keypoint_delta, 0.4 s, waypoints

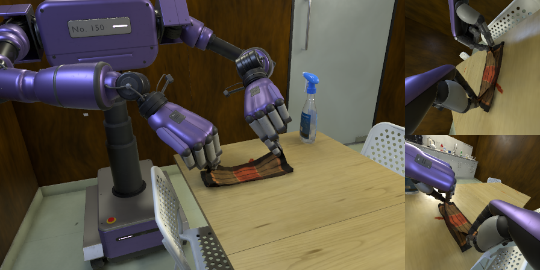R -5 466 843, 26 94 22, 76 -6 -65, 0, tips 27 68 216, 29 94 218, 12 78 110, -18 75 98, -39 73 89. L 226 457 918, 44 86 -27, 31 14 94, 0, tips 25 -71 219, 28 -94 221, 11 -78 110, -17 -75 98, -39 -73 89. Camera 1272, -2 40 92, 100 6 0

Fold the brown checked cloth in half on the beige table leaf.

R496494503515498490515495491t500508498i501492497m500500500r500501500l501500500 L500500500499499500499499500t503482494i503518494m500500500r499500500l501500500
